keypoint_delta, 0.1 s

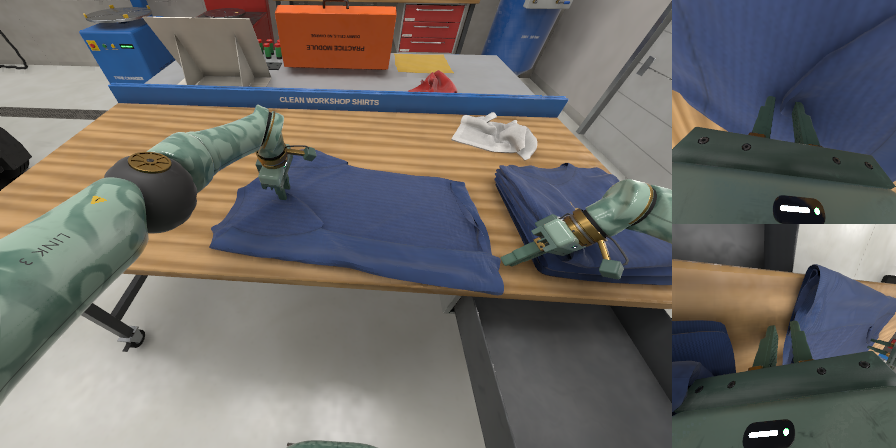R 380 487 324, -57 82 3, -79 -54 -29, 19. L -141 487 548, 2 98 20, -18 20 -96, 25. Base. Head 3 49. Camera 1332, 0 75 66, 100 0 0

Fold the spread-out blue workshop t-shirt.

R497481503516509501507509494 L498488502500502502497497511 B500500500
